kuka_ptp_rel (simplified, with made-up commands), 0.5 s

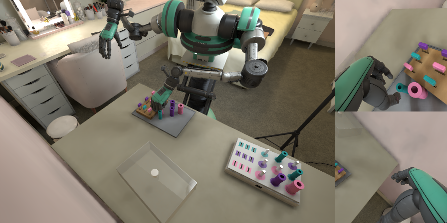R joints -4 63 48 129 74 -98 18, 382 -405 306, 0 0 -100, 100 0 0, 96, tips 15 -12 123, 21 106 124, 4 106 125, -13 107 122, -28 104 102. L joints 81 19 -88 99 45 -66 54, 486 -96 96, -1 2 -100, -84 54 2, 21, tips 15 -22 124, 15 -72 125, 6 -44 74, -10 -40 66, -21 -39 60. Torso joints 235. Base. Camera 1024 209 719, -62 -30 -73, -42 91 -2

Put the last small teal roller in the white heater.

R: PTP_REL {A1 -0.02, A2 -0.07, A3 0.03, A4 -0.07, A5 -0.02, A6 0.01, A7 -0.11}
L: PTP_REL {A1 -1.12, A2 -0.59, A3 -0.65, A4 -0.89, A5 -1.39, A6 0.79, A7 0.41}
L: GRIP(19.0)
L: SET_thumb({thumb_x -0.1, thumb_y -0.9, thumb_z 0.0})
L: SET_index({index_x 0.1, index_y 1.3, index_z 0.0})
